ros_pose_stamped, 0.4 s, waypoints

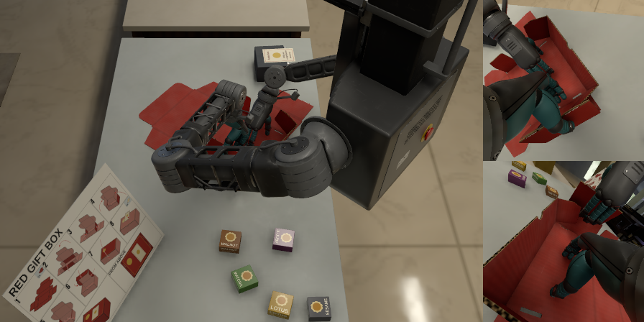R 441 -129 17, -5 1 -100, 0 100 2, 74, tips 15 3 125, 21 91 125, 4 92 125, -12 91 122. L 424 39 106, -4 58 -82, -6 81 58, 50, tips 15 -12 123, 21 -77 125, 4 -77 125, -13 -77 121. Base. Camera -321 872 1416, 41 -49 -77, -76 -65 1
right_pose: {position: {x: 0.4408, y: -0.1290, z: 0.0173}, orientation: {x: 0.002, y: -1.000, z: -0.007, w: 0.026}}
right_gripper: {position: 0.0738}
right_thumb: {thumb_x: 0.0154, thumb_y: 0.0026, thumb_z: 0.1246}
right_index: {index_x: 0.0211, index_y: 0.0907, index_z: 0.1253}
right_middle: {middle_x: 0.0039, middle_y: 0.0922, middle_z: 0.1251}
right_ring: {ring_x: -0.0123, ring_y: 0.0913, ring_z: 0.1215}
left_pose: {position: {x: 0.4237, y: 0.0388, z: 0.1058}, orientation: {x: 0.037, y: -0.952, z: -0.303, w: 0.011}}
left_gripper: {position: 0.0501}
left_thumb: {thumb_x: 0.0151, thumb_y: -0.0120, thumb_z: 0.1234}
left_index: {index_x: 0.0214, index_y: -0.0773, index_z: 0.1253}
left_middle: {middle_x: 0.0038, middle_y: -0.0768, middle_z: 0.1249}
left_ring: {ring_x: -0.0127, ring_y: -0.0774, ring_z: 0.1213}
base: {forward: 0.0000, left: 0.0000, turn_left: 0.000}

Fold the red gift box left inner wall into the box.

right_pose: {position: {x: 0.4327, y: -0.1316, z: -0.0010}, orientation: {x: 0.006, y: -0.999, z: 0.003, w: 0.036}}
right_gripper: {position: 0.0737}
right_thumb: {thumb_x: 0.0114, thumb_y: 0.0046, thumb_z: 0.1245}
right_index: {index_x: 0.0207, index_y: 0.0903, index_z: 0.1255}
right_middle: {middle_x: 0.0049, middle_y: 0.0954, middle_z: 0.1281}
right_ring: {ring_x: -0.0123, ring_y: 0.0912, ring_z: 0.1215}
left_pose: {position: {x: 0.4185, y: 0.0766, z: 0.1295}, orientation: {x: 0.038, y: -0.992, z: -0.117, w: 0.004}}
left_gripper: {position: 0.0448}
left_thumb: {thumb_x: 0.0150, thumb_y: -0.0181, thumb_z: 0.1234}
left_index: {index_x: 0.0213, index_y: -0.0767, index_z: 0.1257}
left_middle: {middle_x: 0.0038, middle_y: -0.0770, middle_z: 0.1249}
left_ring: {ring_x: -0.0127, ring_y: -0.0776, ring_z: 0.1213}
base: {forward: -0.0001, left: -0.0001, turn_left: 0.000}
